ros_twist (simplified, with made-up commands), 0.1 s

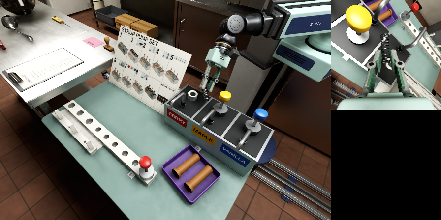R -32 -591 201, 35 -60 -72, -45 -78 43, 19. Base. Camera 323 -987 634, -57 35 -75, 50 86 2

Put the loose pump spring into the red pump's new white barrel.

twist: {linear: {x: -0.029, y: -0.005, z: 0.036}, angular: {x: -0.59, y: 1.07, z: 1.12}}
gripper: {position: 0.013}
cmd_vel: {linear: {x: 0.000, y: 0.000}, angular: {z: 0.00}}
